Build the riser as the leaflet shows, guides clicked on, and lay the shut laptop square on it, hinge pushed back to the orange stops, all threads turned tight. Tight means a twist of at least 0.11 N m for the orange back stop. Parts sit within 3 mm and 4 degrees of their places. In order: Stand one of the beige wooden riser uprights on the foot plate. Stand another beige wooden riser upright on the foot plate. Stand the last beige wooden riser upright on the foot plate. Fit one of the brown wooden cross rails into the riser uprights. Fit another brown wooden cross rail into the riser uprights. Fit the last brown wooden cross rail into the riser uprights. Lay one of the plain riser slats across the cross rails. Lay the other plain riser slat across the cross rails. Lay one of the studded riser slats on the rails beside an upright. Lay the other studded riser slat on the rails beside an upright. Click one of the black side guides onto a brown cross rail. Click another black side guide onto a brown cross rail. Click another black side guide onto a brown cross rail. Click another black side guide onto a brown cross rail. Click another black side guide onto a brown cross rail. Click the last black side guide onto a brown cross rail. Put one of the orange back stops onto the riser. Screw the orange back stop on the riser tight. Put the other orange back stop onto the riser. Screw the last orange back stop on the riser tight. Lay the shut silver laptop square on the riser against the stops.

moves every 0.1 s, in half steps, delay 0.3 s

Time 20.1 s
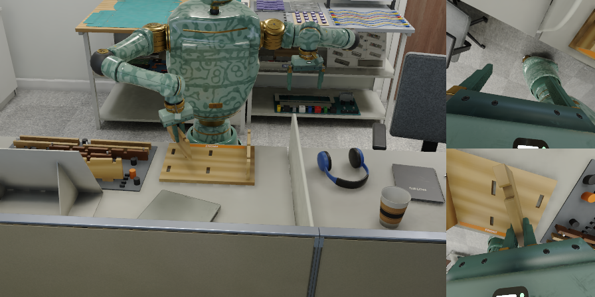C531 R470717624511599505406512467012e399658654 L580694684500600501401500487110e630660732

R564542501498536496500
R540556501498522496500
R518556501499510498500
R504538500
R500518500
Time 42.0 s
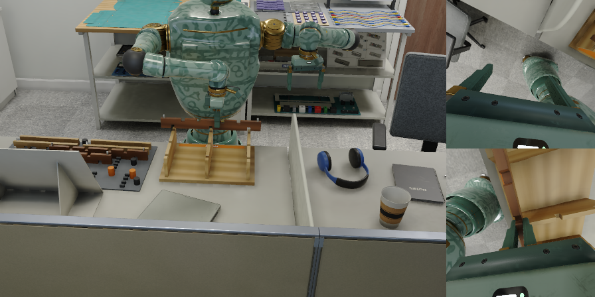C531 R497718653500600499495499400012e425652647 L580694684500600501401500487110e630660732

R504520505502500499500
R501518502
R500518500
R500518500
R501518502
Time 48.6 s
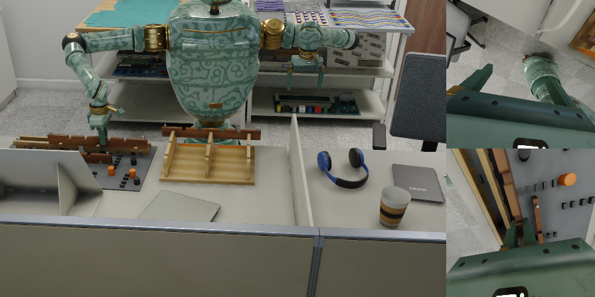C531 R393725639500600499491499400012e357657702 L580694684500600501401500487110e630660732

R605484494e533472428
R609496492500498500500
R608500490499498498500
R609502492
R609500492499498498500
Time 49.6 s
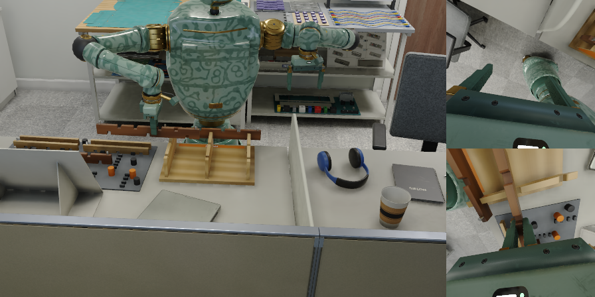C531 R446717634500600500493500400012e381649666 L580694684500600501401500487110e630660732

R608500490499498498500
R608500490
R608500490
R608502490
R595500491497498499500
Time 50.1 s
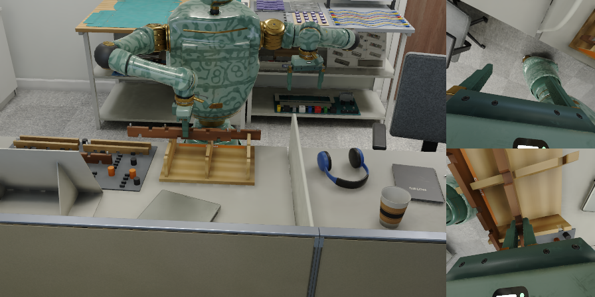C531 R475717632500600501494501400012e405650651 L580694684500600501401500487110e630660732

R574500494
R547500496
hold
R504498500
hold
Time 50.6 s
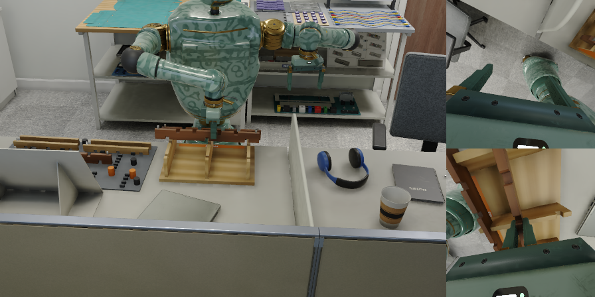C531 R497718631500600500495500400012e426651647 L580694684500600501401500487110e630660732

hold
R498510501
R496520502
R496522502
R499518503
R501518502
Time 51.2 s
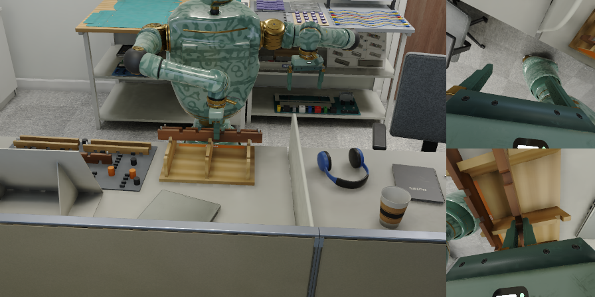C531 R497719631501600500495500400012e426652646 L580694684499600501401500487110e630660732

R501518502
R498518501
R498518501
R500518500
R501516502
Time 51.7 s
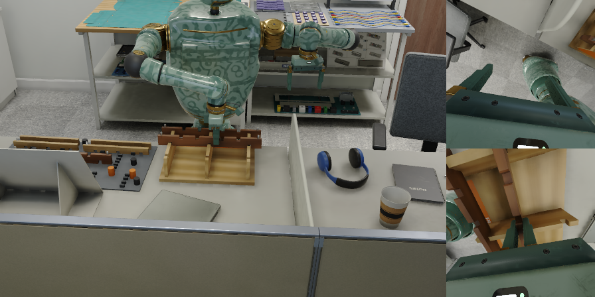C531 R497725631501600500495500400012e427656646 L580694684499600501401500487110e630660732

R501508502
hold
hold
R501506502500500500514
hold
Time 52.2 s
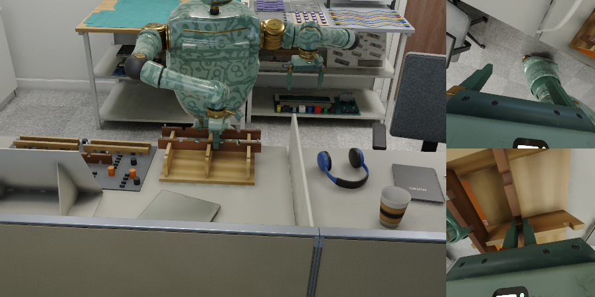C531 R497728631501600500495500400012e427657646 L580694684500600501401500487110e630660732

hold
hold
R498494501
R498474501
R496450502
R483428501
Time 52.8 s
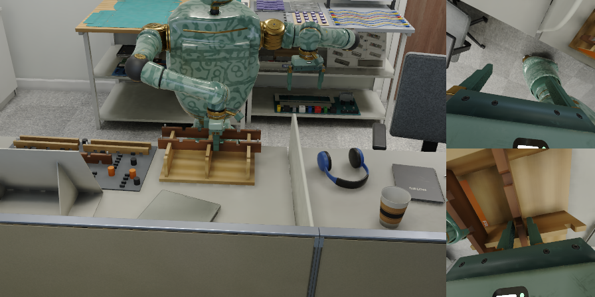C531 R497729631501600500495500400026e427658646 L580694684499600501401500487110e630660732

R461424501
R430448501
R404478502
R393496503
R393500503
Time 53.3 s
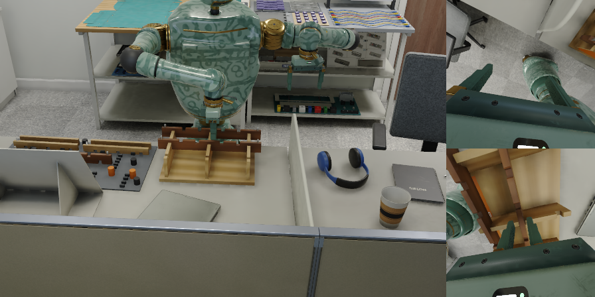C531 R491714631501600499495499400026e418648648 L580694684499600501401499487110e630660732

R392502504503502501500
R392502504
R392502504
R392504504
R393502501
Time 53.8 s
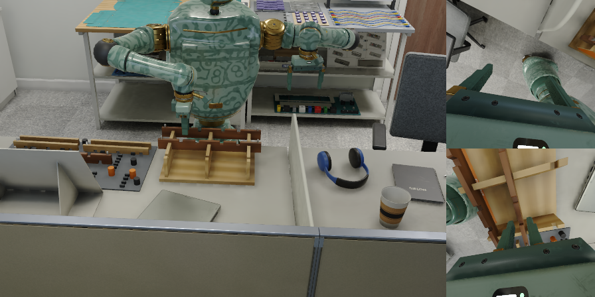C531 R463713631501600499494500400026e392647658 L580694684499600501401499487110e630660732

R393502501501502502500
R391502502
R392502504
R392502504
R393502501
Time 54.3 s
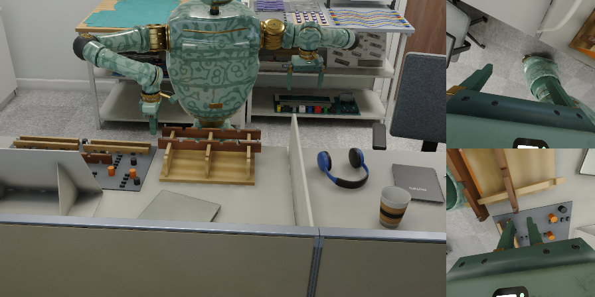C531 R435714631501600500493500400026e373648674 L580694684499600501401499487110e630660732

R393502501501502502500
R391504502
R391504502
R391502502
R393502501
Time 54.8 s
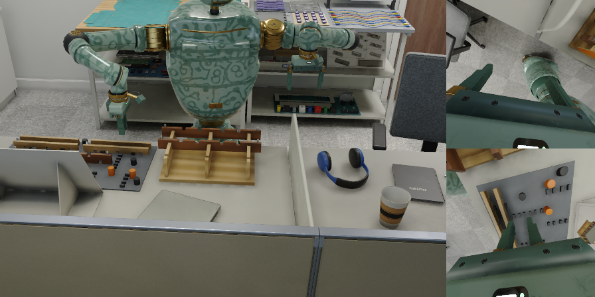C531 R406714632501600500493500400026e361652691 L580694684499600501401500487110e630660732

R393502501
R391504502501502502500
R393510501
R403530500
R421552501
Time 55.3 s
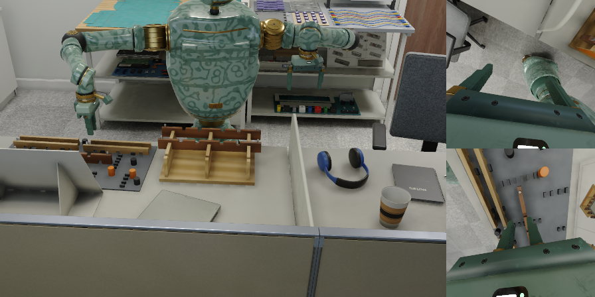C531 R378715632501600500492500400026e357656703 L580694684499600501401500487110e630660732

R451558503
R478548501
R494528501
hold
R500500500498502501500
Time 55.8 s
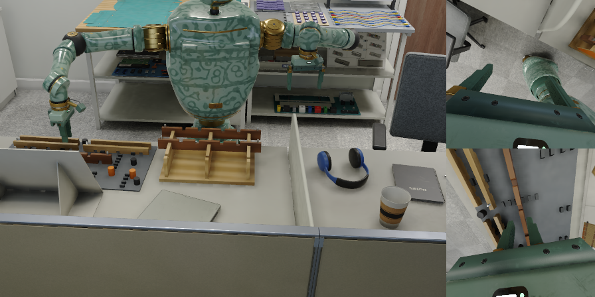C531 R358725632501600501491501400026e357658703 L580694684499600501401500487110e630660732

hold
hold
R498520501
R498542501
R497552499
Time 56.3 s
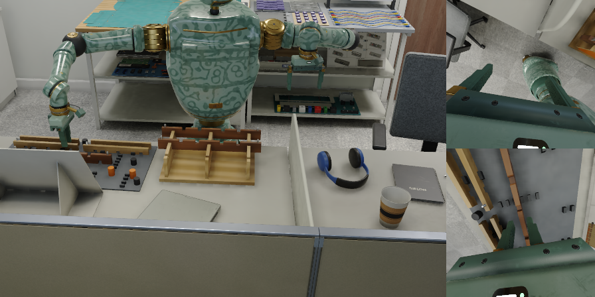C531 R358727632500600500491500400026e357658703 L580694684500600501401500487110e630660732

R498552501
R499546503
R501538502
R500522500
hold
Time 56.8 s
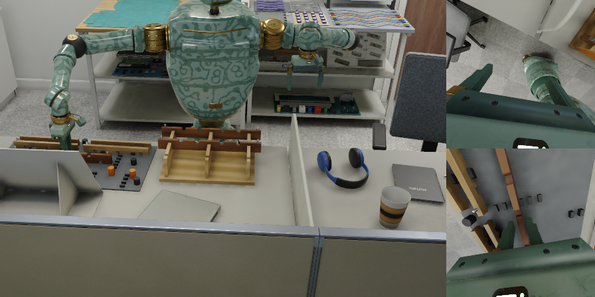C531 R358739632500600500491500400026e358659700 L580694684499600501401500487110e630660732

hold
hold
R500498500500500500474
hold
hold
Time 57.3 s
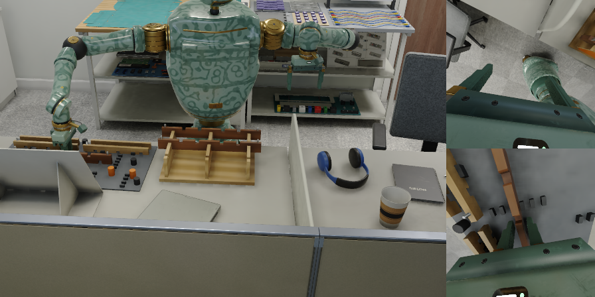C531 R358743632500600500491500400026e358660699 L580694684500600501401500487110e630660732

hold
R500484500
R500460500
R508432498
R521408497
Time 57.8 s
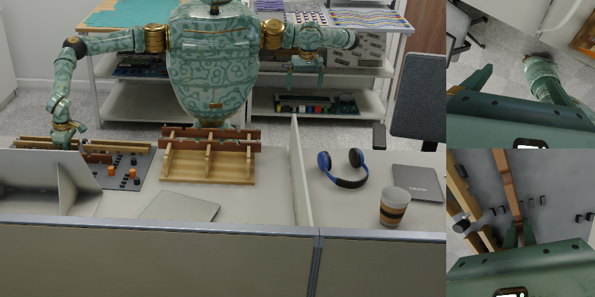C531 R358741631500600500491500400012e358660699 L580694684500600501401500487110e630660732

R543408493
R571426487
R594454483502498499500
R606476482
R611492482500498500500e516484453
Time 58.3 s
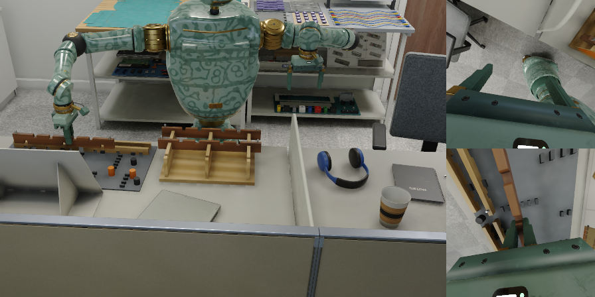C531 R366722630500600500490500400012e357657702 L580694684500600501401500487110e630660732

R612496481
R612496479
R611498482499498498500
R611498482
R611498482499498498500
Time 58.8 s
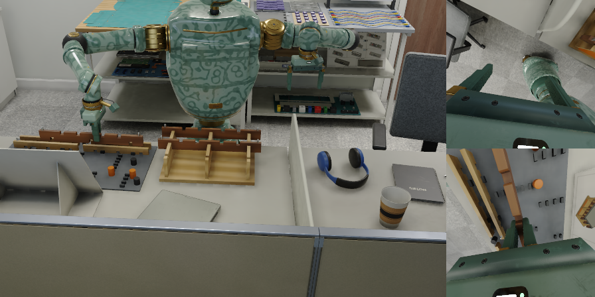C531 R395719625499600500492500400012e362654689 L580694684500600501401500487110e630660732

R611496482
R612496481
R612498481
R610498480499498498500
R610496480
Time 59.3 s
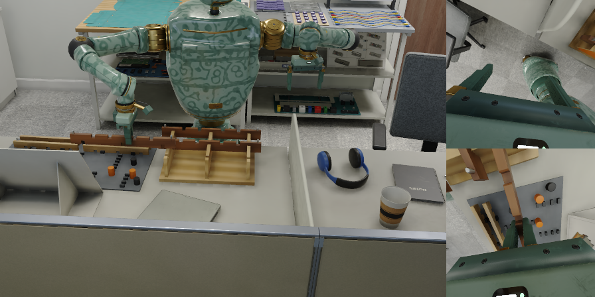C531 R425718620500600500493500400012e374652672 L580694684500600501401500487110e630660732

R610496480
R612498479498498501500
R612498479
R610498480
R610496480499498498500
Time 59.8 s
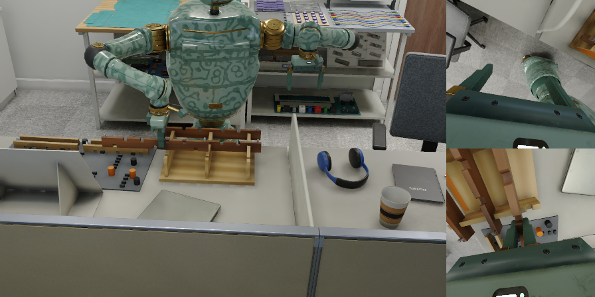C531 R455718615500600500494500400012e395653656 L580694684500600501401500487110e630660732

R610496480
R610496480497498499500
R597498482
R576498487
R547498492
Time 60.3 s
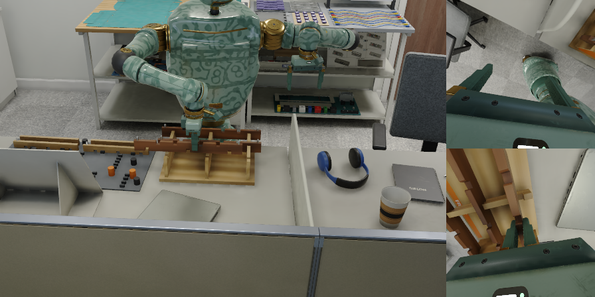C531 R485718610500600500495500400012e422654647 L580694684500600501401500487110e630660732

hold
hold
hold
R500498500
R500500500
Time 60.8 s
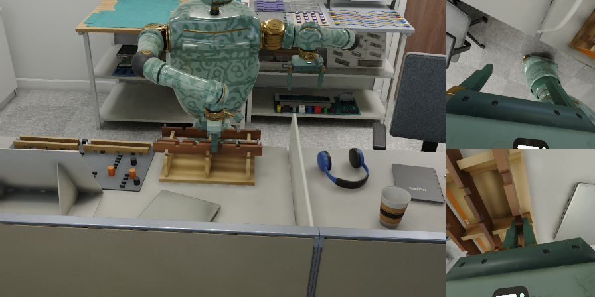C531 R496718608501600500495500400012e433654646 L580694684500600501401500487110e630660732

R498508501
R498518501
R498522501
R500520500
R500518500
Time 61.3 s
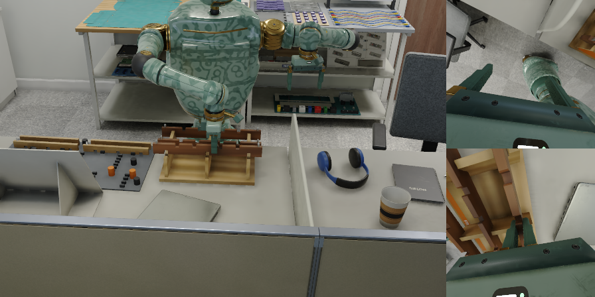C531 R496720608501600500495500400012e433656646 L580694684499600501401500487110e630660732

R500518500
R498518501
R498518501
R500518500
R500516500
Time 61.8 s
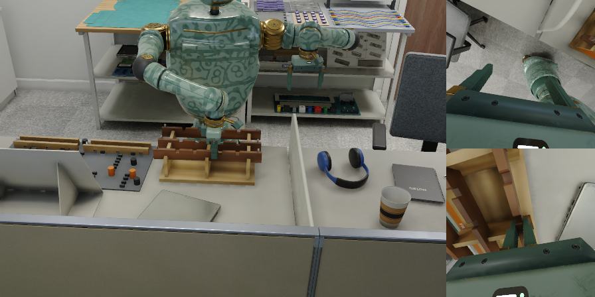C531 R496725608500600500495500400012e434659646 L580694684499600501401500487110e630660732

hold
hold
hold
R500508500500500500514
hold
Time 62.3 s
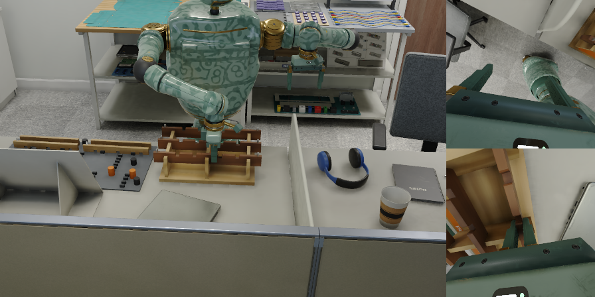C531 R496728608501600499495500400012e434660646 L580694684499600501401500487110e630660732

hold
R501498502
R499482503
R499458503
R490436507
R473422517
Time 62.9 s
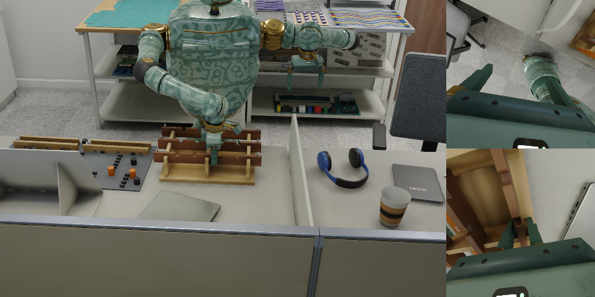C531 R496729608501600500495500400026e434660646 L580694684499600501401500487110e630660732

R446434531
R422466547502502499500
R407490556
R401500559
R401500559
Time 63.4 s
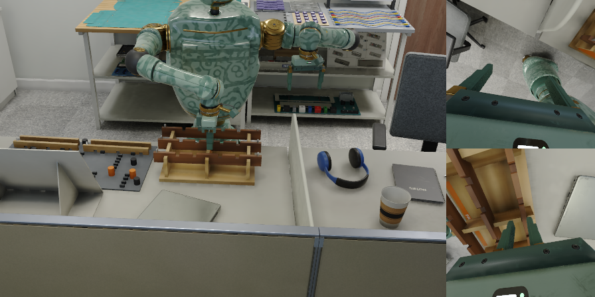C531 R488713613501600499495499400026e420650647 L580694684499600501401499487110e630660732

R402502560503502501500
R402502560
R401502559
R403502558
R404502560503502503500
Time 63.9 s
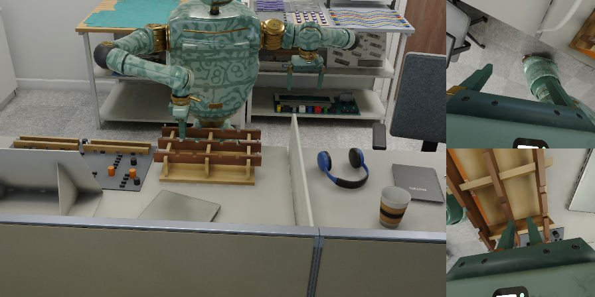C531 R462713628502600499493499400026e392650658 L580694684499600501401499487110e630660732

R402502560
R403500558
R404506560
R404512560501502502500
R414530553
